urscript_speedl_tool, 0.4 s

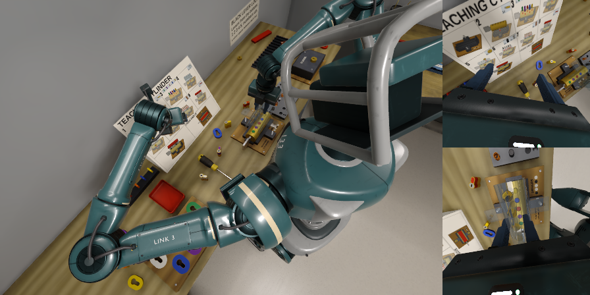R 119 662 525, 0 100 2, 85 1 -52, 28. L -209 542 391, -10 85 52, 98 0 19, 90. Base. Camera 823, -6 88 47, 100 7 0

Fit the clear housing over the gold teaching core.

speedl(in_tool([-0.010, 0.010, 0.041, -0.01, -0.01, 0.06]), a=5) # right
rq_move(254) # right
speedl(in_tool([0.000, 0.000, 0.000, 0.00, 0.00, 0.00]), a=5) # left
rq_move(46) # left
set_base([0.000, 0.000, 0.000])
